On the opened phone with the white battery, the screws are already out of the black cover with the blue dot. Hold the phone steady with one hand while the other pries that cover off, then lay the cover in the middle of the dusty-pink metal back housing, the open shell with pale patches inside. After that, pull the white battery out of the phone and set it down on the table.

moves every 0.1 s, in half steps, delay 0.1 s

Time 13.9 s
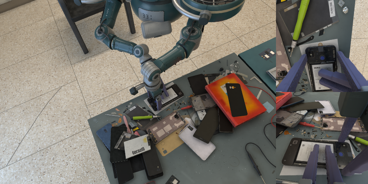C559 R503721373540553426412500452014e434691451 L491723368500600499452501588071e530665408

hold
hold
hold
L502514508502502500500
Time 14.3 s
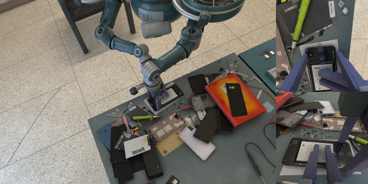C559 R503721373540553426412500452014e434691451 L490722368500600499452501588067e531665408

L502514508502502500492
hold
hold
L502510508504502500510
L502508508504502500508
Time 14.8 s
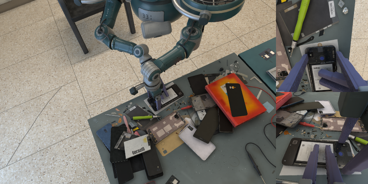C559 R503721373540553426412500452014e434691451 L490723368500600499452501588067e531665408

hold
R496534510
L504508502
hold
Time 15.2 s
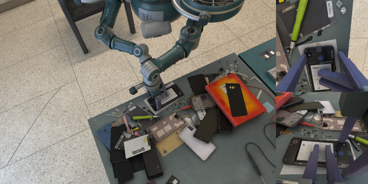C559 R503721373540553426412500452014e434691451 L490722369500600500453500588074e530665408

hold
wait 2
L504504500500500500506
L504500498
L504500498
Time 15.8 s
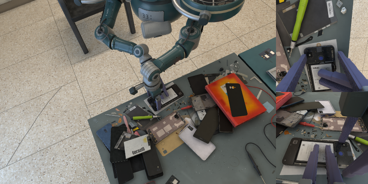C559 R503721373540553426412500452014e434691451 L490722369501600500453501588074e530665408

hold
L500504506
L500506506
hold
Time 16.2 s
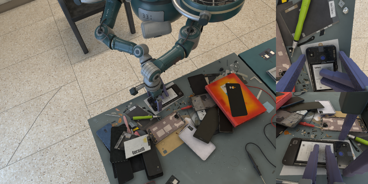C559 R503721373540553426412500452014e434691451 L491722368500600500453500588080e529664408

hold
hold
L500502504502498502500
hold
hold
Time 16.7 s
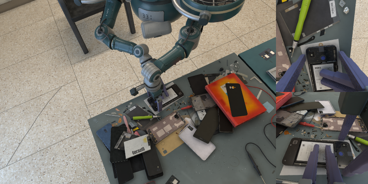C559 R503721373540553426412500452014e434690451 L491722368500600500452500588080e529665408

L500504504
hold
hold
hold
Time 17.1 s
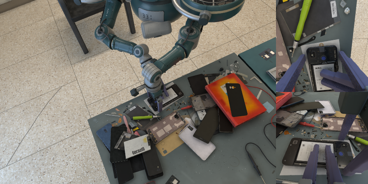C559 R503721373540553426412500452014e434690451 L491723368499600500452499588080e529665409

L498504506500500500492
hold
hold
L500502506
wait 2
L500504506
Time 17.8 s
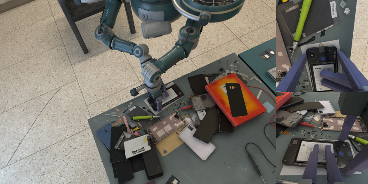C559 R503721373540553426412500452014e434691451 L491723368500600500452500588074e529665409

L500508506
L500510506
L500512506500500500486
hold
hold
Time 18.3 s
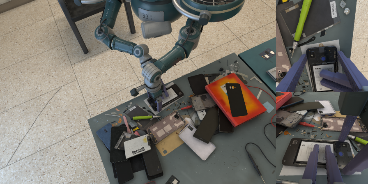C559 R503721373540553426412500452014e434690451 L490723368499600500452499588074e529665409

hold
hold
hold
hold
hold
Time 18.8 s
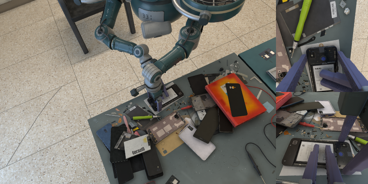C559 R503721373540553426412500452014e434691451 L491723368499600501452499588073e529665408

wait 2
L500508506
L500504506
L500500506
L500496506
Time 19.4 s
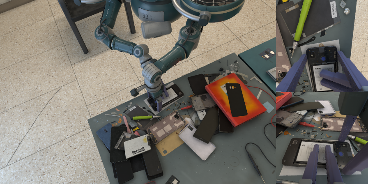C559 R503721373540553426412500452014e434691451 L491723367499600500452499588073e529665408

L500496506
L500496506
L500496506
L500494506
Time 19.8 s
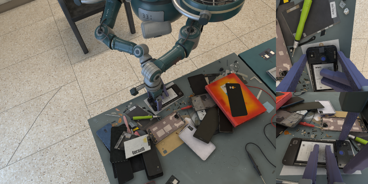C559 R503721373540553426412500452014e434691451 L491721368499600500452500588073e529664408

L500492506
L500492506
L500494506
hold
